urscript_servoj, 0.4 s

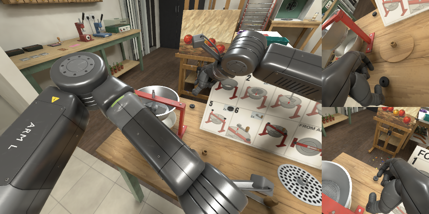R joints 112 33 -84 98 70 -71 88, 589 -48 1014, 8 42 -91, 98 -18 0, 25, tips 16 19 107, 17 74 108, 7 43 74, -10 40 66, -22 39 60. L joints 116 1 -99 128 73 -100 138, 327 -41 870, 0 -1 -100, -98 -19 0, 23, tips 17 -21 107, 16 -74 108, 6 -44 74, -10 -40 66, -21 -39 60. Torso joints 187. Base. Camera 162 12 1279, 75 13 -65, 15 -99 -3
servoj([1.9547, 0.5792, -1.4741, 1.7140, 1.2201, -1.2461, 1.5375]) # right
rq_move(189) # right
set_thumb([0.016, 0.019, 0.107]) # right
set_index([0.017, 0.074, 0.108]) # right
set_middle([0.007, 0.043, 0.074]) # right
set_ring([-0.010, 0.040, 0.066]) # right
set_little([-0.022, 0.039, 0.060]) # right
servoj([2.0231, 0.0093, -1.7239, 2.2332, 1.2744, -1.7472, 2.4021]) # left
rq_move(194) # left
set_thumb([0.017, -0.021, 0.107]) # left
set_index([0.016, -0.074, 0.108]) # left
set_middle([0.006, -0.044, 0.074]) # left
set_ring([-0.010, -0.040, 0.066]) # left
set_little([-0.021, -0.039, 0.060]) # left
set_torso([0.187])
set_base([0.000, 0.000, 0.0000])

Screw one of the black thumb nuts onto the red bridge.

servoj([1.9551, 0.5796, -1.4736, 1.7148, 1.2201, -1.2461, 1.5379]) # right
set_index([0.016, 0.075, 0.108]) # right
set_middle([0.007, 0.044, 0.073]) # right
servoj([2.0046, -0.0107, -1.7427, 2.2252, 1.2623, -1.7533, 2.4236]) # left
rq_move(195) # left
set_index([0.016, -0.073, 0.108]) # left
set_middle([0.006, -0.044, 0.073]) # left
set_little([-0.021, -0.039, 0.059]) # left
